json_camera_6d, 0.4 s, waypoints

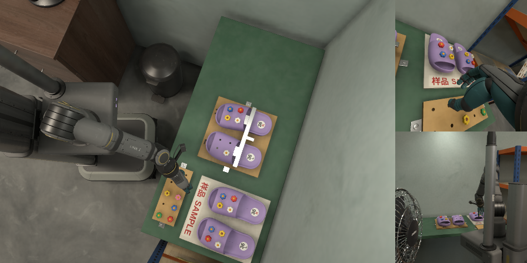R -45 186 1106, 14 14 98, 46 87 -18, 35, tips 13 15 104, 18 63 105, 4 63 105. Base. Camera 1236, 0 -15 -99
{"arm": {"position": [-0.045, 0.186, 1.106], "rotation": [0.878, -0.475, -0.056, 0.458, 0.870, -0.183], "gripper": 0.035, "thumb": [0.013, 0.015, 0.104], "index": [0.018, 0.063, 0.105], "middle": [0.004, 0.063, 0.105]}, "base": [0.000, 0.000, 0.000]}

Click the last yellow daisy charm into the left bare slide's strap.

{"arm": {"position": [-0.116, 0.239, 1.149], "rotation": [0.971, -0.237, 0.019, 0.237, 0.959, -0.154], "gripper": 0.035, "thumb": [0.013, 0.015, 0.104], "index": [0.018, 0.063, 0.105], "middle": [0.004, 0.063, 0.105]}, "base": [0.000, 0.000, 0.000]}
